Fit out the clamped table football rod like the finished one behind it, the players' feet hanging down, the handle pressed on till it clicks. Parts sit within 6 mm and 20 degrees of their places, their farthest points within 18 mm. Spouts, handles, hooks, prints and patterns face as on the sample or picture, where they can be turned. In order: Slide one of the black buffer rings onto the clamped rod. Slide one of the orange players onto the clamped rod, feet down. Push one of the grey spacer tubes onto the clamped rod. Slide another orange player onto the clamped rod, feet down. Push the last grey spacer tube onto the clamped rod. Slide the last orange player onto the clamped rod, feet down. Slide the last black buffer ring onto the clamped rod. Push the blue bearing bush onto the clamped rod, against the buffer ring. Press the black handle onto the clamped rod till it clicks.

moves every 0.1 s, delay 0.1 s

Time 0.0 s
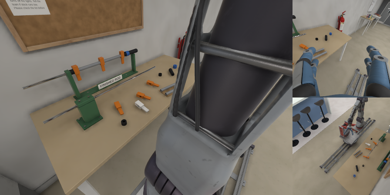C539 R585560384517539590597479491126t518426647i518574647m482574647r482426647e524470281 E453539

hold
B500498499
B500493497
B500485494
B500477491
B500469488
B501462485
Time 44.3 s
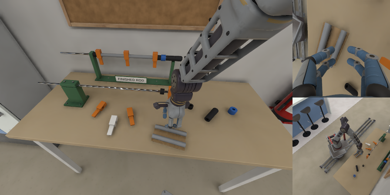C544 R527620334495600508492492599031t519476647i518524646m482524646r482476647e540481274 E530544

R492503486487516501500
R490504485488517499500
R489505483489516498500
R490507485491514497500
R492507488494510497500
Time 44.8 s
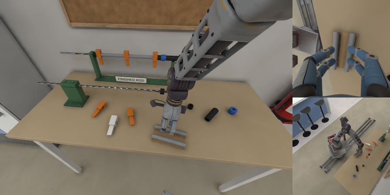C544 R523621328493599489518512598031t519476647i518524646m482524646r482476647e538484278 E530544

R495505493497505498500
hold
hold
hold
R500511498
R500521496
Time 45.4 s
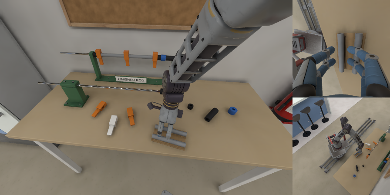C544 R520624323494598483530518594031t519476647i518524646m482524646r482476647e536485279 E530544

R499525495
R499519496500501500500
R499515497
R500512498
R500509498
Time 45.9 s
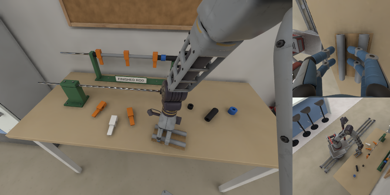C544 R520633321494598483530518594031t519476647i518524646m482524646r482476647e535490285 E530544

R500506499
hold
R500503499
Rm500502501
hold
Ri500502501
Rt500503500i500498501m500498501r500504500
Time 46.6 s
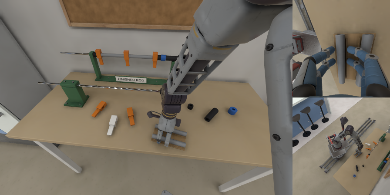C544 R520635321494598484530517594031t519476647i518523646m482523646r482476647e534491287 E530544

Rt500505500i500497501m500497501r500505500
Ri500496501m500496501r500505500
Rt500505500i500496500m500496500r500506500
Rt500501500i500499500m500499500r500501500
Rt500510497i500487496m500487496r500514495
Rt500518492i500475489m500475489r500526488
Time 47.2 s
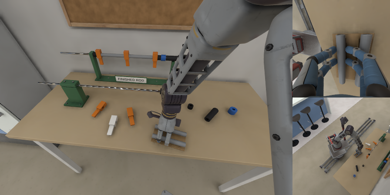C544 R520635321494598484530517594021t519482647i518519646m482519646r482482647e534491287 E530544

Rt500524488i500467482m500466482r500534481
R500499500i500468483m500468483r500531483
R501494501500500500500t500520490i500469484m500470485r500529485
R505487506503499500500i500468483m500469484
R513481515507499500500r500530484
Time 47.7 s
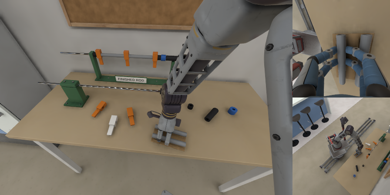C544 R520635321494598483530518594016t519485645i518517646m482516645r482485645e534490286 E530544

R521477525511499500500
R529476533514498499500
R533475538516496498500
R536475541517495497500
R536476541517495496500
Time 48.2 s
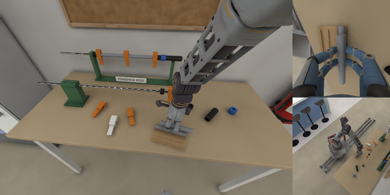C544 R531624334495600502527499596016t519485645i518516645m482516645r482485645e542484279 E530544

R536477541517494495500
R535478541516494494500i500469484m500469484r500529485
R535478541515494494500
R531480539514496495500
R526482534512496495500
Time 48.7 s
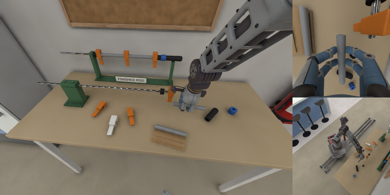C544 R549612356501596529516471594016t519485645i518516646m482516645r482485645e549482275 E530544

R516487526508497496500
R506492518505498498500
R499496510503499499500
R498498504
R499499501
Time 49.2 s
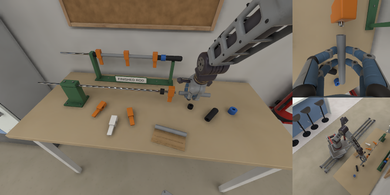C544 R556606368504591541510459590016t519485645i518516646m482516645r482485645e551482276 E530544

hold
hold
R499500500
R497501500
R496501500
R495501500
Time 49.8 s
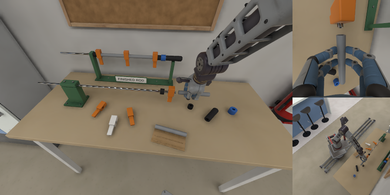C544 R555606369504591542510458590016t519485645i518516646m482516645r482485645e551482276 E530544

R494500500
R494500501
R494500501
R495500501
R495500500
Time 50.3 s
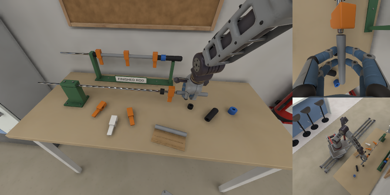C544 R553606369504591542510458590016t519485645i518516646m482516645r482485645e550482276 E530544

R495500500
R494500500
R494500501
R495500501
hold
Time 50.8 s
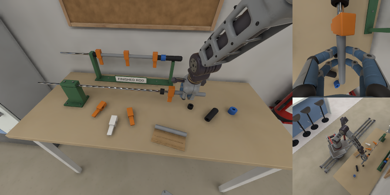C544 R550606369504591542510458590016t519485645i518516646m482516645r482485645e548482276 E530544

R499500500
hold
hold
R491500501t499530483i500456470m500456470r500541473
R481500502t499536475i500449458m500449458r500549461
R469500504t500537475i500449457m500449457r500550460
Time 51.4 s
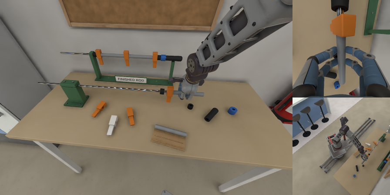C544 R548606369504591542510458590015t519485645i518516645m482516645r482485645e548482276 E530544

R462500504
R456499505
R454499505
R453500506
R453500505
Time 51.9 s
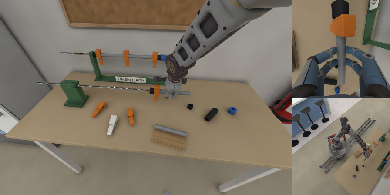C544 R529606371505591542510458590014t519486645i518516645m482516645r482485645e540484278 E530544

R453500505
R454499505
R455500505
R458499505
R465500504
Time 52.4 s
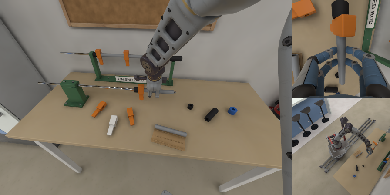C544 R508606374505591542510458590014t519486645i518516645m482516645r482485645e530487280 E530544

R472500503
R479500502
R484500502
R490499501
hold
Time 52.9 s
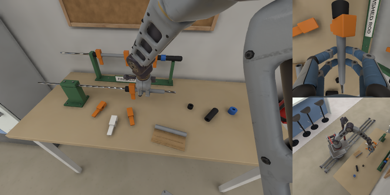C544 R498607375505591542510458590014t519486645i518516645m482516645r482485645e524489281 E530544

hold
hold
R500500500500500500500
hold
hold
hold
R500500500
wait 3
Rt500527485i500459474m500460474r500539476
Rt500509497i500486495m500486495r500513495
Rt500499500i500500501m500500501r500501500
Rr500500499
Rt500500499i500500499m500500499r500500499
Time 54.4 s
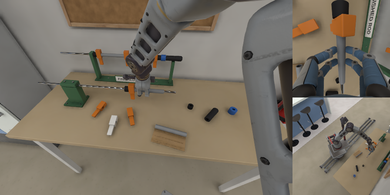C544 R497606375505591542510458590018t519484646i518518646m482518646r482484646e524490281 E530544

Rt500500499i500500499m500500499
Rt500498500i500502499m500502499r500498500
Rt500497500i500502499m500502499
Ri500502499m500502499r500498500
Ri500501500m500501500r500497500
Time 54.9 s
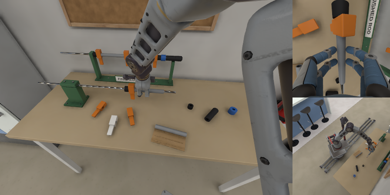C544 R497606375505591542510458590023t519481645i518520645m482520645r482481646e524490281 E530544

R500499500t500498501i500502501m500502501r500497501
R498495498r500497501
R497489495t500495501i500504501m500504501r500495501
R496481490500502502500t500493501i500507501m500507501r500493501
R496478485499506503500t500492500i500508500m500508500r500492500
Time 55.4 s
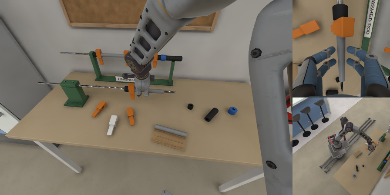C544 R496604374505591542510458590030t519477646i518523646m482523646r482477646e524489280 E530544

R494484481499512506500i500506500m500506500
R492497480498516508500m500503500
R492506480498518509500
R491509482498519509500
R491511483498519510500
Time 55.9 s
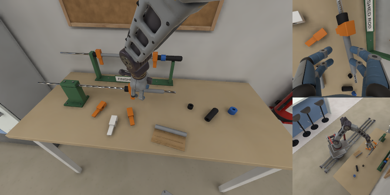C544 R493600364503592539536463586044t519470646i518530646m482530646r482470646e524484273 E530544

R491512485498519510500
R492513486498518510500
R491514486498518509500
R491514486497518509500
R491514486498518510500
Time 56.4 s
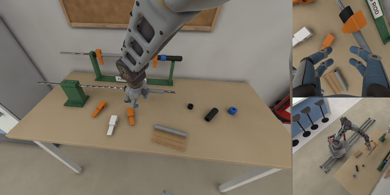C544 R488606357500594535567474570044t519470646i518530646m482530646r482470646e522484273 E530544

R491515487498519510500
R491516487498519510500
R490518487498518509500
R490519487498518509500
R489522487498518509500
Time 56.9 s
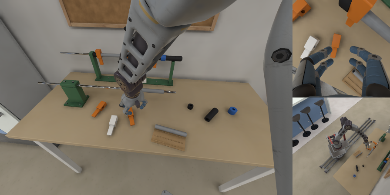C544 R484613351496594533587487548044t519470646i518530646m482530646r482470646e520486273 E530544

R490522489498517509500
R492519493498512507500
R495513497499507504500
R498506500500503502500
hold
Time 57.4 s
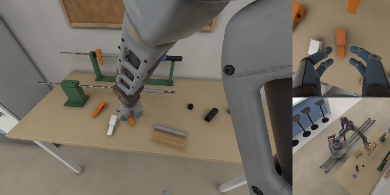C544 R480623346492595531597500525044t519470646i518530646m482530646r482470646e516489277 E530544

R501500500500500500500
R500500500
hold
R499506502
R499516505
R499522507
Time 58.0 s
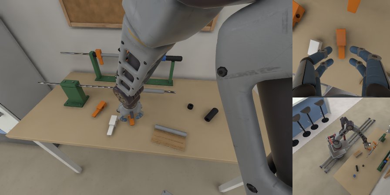C544 R479625347492595532597500525044t519470646i518530646m482530646r482470646e515490277 E530544

R499521507
R498516506
R499513505
R499509503
R500508502
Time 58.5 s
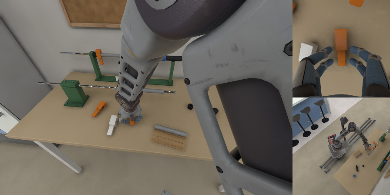C544 R479634350492595531597500525044t519470646i518530646m482530646r482470646e512496284 E530544

R499505501
R500502501
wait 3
Rt500501500i500498500m500498500r500502500
Rt500505500i500495500m500495500r500505500
Rt500508500i500491500m500491500r500509500
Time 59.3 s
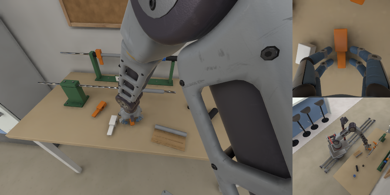C544 R479635350492595532597500525043t519470646i518529646m482529646r482471646e511497285 E530544

Rt500511500i500489500m500489500r500511500
Rt500511500i500489500m500489500r500512500
Rt500509497i500486495m500487495r500513495
Rt500524488i500464480m500467482r500532482
Rt500538476i500448461m500452463r500547464
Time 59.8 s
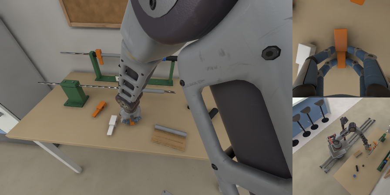C544 R479635350492595532597500525028t519479647i518522647m482518647r482482647e511497285 E530544

Rt499540473i500447458m500451461r500549461
R500497500t499539474m500452463r500548463
R500492499
R502481497501500502500t500538475r500547464
R504472496503500505500
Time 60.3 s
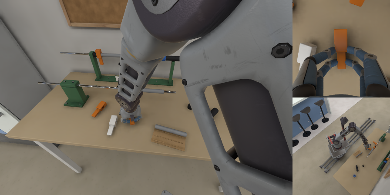C544 R479633350492595532597500525025t518480645i518521646m482517644r482484644e512496285 E530544

R507469497504501508500
R508472498504501509500
R510472500506501509500
R516467501510502508500
R522463503514504508500
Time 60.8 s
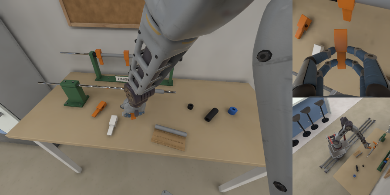C544 R482619349480590540596511524025t518480645i518520646m482517644r482484644e520487276 E530544

R527464504516506507500
R531469506517507506500
R535474508518507505500
R538478509518507505500
R541484510517508506500
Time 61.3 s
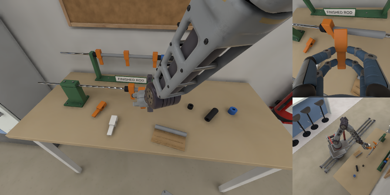C544 R497602353476572565597516518025t518480645i518521646m482517644r482484644e531478264 E530544

R545488510517509507500
R548494511517510508500
R550498511517510508500i500447458r500547465
R551505511516511504500
R550510510516512499500
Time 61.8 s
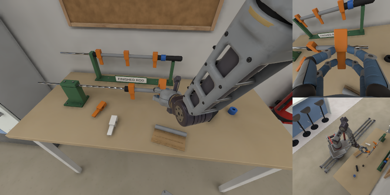C544 R521597359480547586596525509025t518480645i518520646m482517644r482484644e539479269 E530544

R548515509515513493500
R546520509514513490500
R542525507513512488500
R535530506511511487500
R519529505509507488500
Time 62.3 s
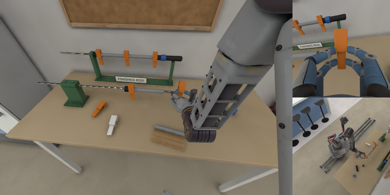C544 R542605363501528596599513495025t518480645i518520646m482517644r482484644e543493291 E530544

R503525504507503490500
R494515502504501494500
R494506501502500498500
R496500501
hold
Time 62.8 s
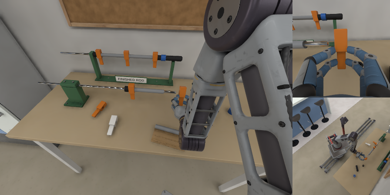C544 R546614364510517598599500489025t518480645i518520646m482517644r482484644e539509306 E530544

Rm499452464r499546466
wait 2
R499500500
R497500500
R495500500500501499500
R494500500
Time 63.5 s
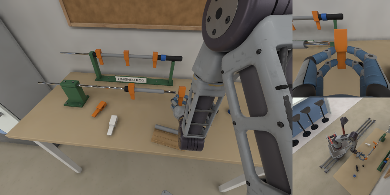C544 R545614365510517598599501489025t518480645i518520646m482517644r482484644e538509306 E530544

R494500501
R494500501i499447457r499546467
R494500501
R494500500
R494500501
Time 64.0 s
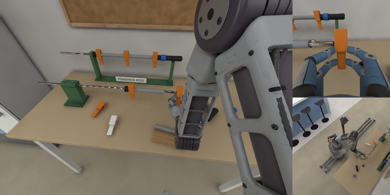C544 R542614365511517598599500489025t518480645i518520646m482517644r482484644e535509305 E530544

R494500501
R494500501
R495499500
R494499501
R494500501
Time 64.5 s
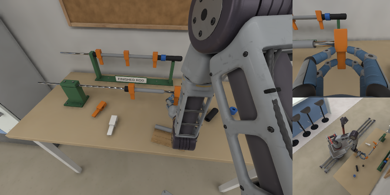C544 R539614365511517598599500489025t518480645i518520645m482517644r482484644e532509305 E530544

R494500501t501539475i499447457m499453465r499546467
R495500501
R495499501
R494499501
R494499501
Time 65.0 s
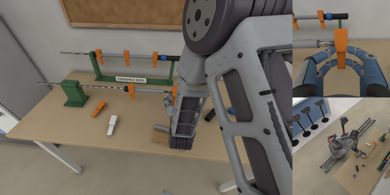C544 R536614366511517598599500489025t520480645i518521646m482516644r482484644e530509304 E530544

R494500501
R494500501
R494499501
R494499501
R494499501
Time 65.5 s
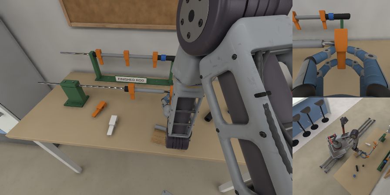C544 R533614366511517598599500489025t520480645i518521646m482516644r482484644e527509303 E530544

R495500501
R497500501
hold
R499499500
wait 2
Rt499537477i499448459m499454468r499545470
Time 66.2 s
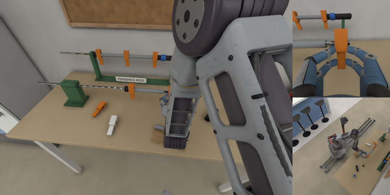C544 R532614366511517598599500489025t520480645i518521646m482516644r482484644e525509303 E530544

Rt499520491i500470485m500475488r500524489
Rt501500500i500499500m500499500r500501500
Rt501500500i500500501m500500501r500500501
Rt501500500i500500501m500500499r500500499
Rt500500499i500499499m500500499r500500499
Rt500499499i500500499m500500499r500500499
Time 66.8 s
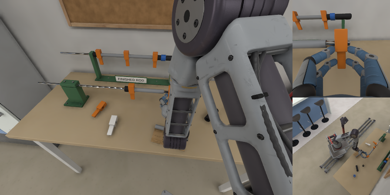C544 R532614366511517598599500489030t520478645i518523647m482519645r482482645e525509303 E530544

Rt500497500i500502499m500502500r500498500
Rr500498500
R500500497
R499499493t499497502i500501501m500504502r500496502
R498498485498500501500t499501502i500499501
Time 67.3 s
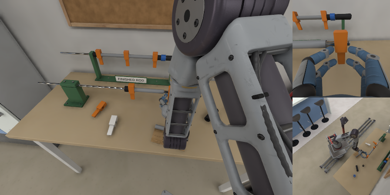C544 R532614366511517598599500489034t520475645i518525646m482521645r482480645e525509303 E530544

R497496477496499501500t499502500i500494499m500496499r500503500
R496495477492498501500t499513496i500480494m500481494r500518494
R495496484486497502500t500503499i500497499m500497499r500503499
R494497491481497502500t500498501i500505502m500506502r500494502
R493498494479496502500
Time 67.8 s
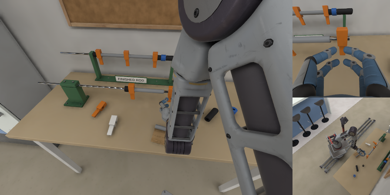C544 R530613357508531595600501491018t519481645i518515644m482514644r482486644e525501295 E530544

R492499495479494502500
R493499497480493502500i500502500
R493500497480492501500r500499500
R493501497480491501500
R494501496481490499500
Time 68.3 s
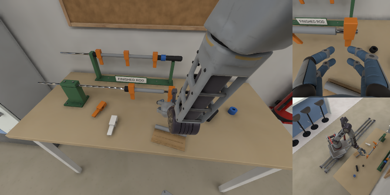C544 R526613354498561579600501502032t519476646i518523647m482523647r482476647e534485279 E530544

R494501497482489497500
R495501496483489495500
R495502495484489494500
R496502495486488493500
R496503495487487493500
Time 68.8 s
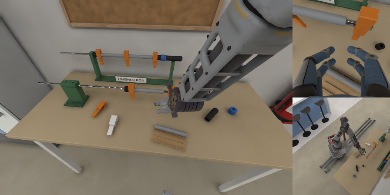C544 R523614352490580559598498518032t519476646i518524646m482523647r482476647e539480272 E530544

R497503494488487492500
R497503493489487491500
R497502492490486491500
R498503492491486491500
R498503492492485492500
